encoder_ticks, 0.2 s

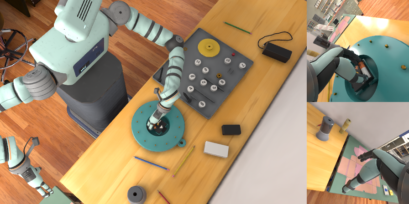R joints 126 141 -96 131 -121 88 -169, 359 -482 262, 1 0 -100, 94 -34 1, 81, tips 13 -10 103, 18 89 104, 3 90 105. L joints 69 37 -54 95 103 -74 -8, 495 -2 37, 1 -1 -100, -1 100 -1, 39, tips 12 -11 104, 20 -63 104, 5 -62 104. Torso joints 158. Base. Camera 718 -310 1198, -23 31 -92, 79 61 1
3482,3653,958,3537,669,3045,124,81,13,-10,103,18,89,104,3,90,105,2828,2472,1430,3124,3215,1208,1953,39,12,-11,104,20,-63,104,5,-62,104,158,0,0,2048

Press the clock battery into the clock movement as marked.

3483,3649,960,3534,669,3047,124,81,13,-10,103,18,89,104,3,90,105,2814,2464,1427,3111,3204,1216,1933,24,14,-21,103,20,-61,105,5,-61,105,157,0,0,2048
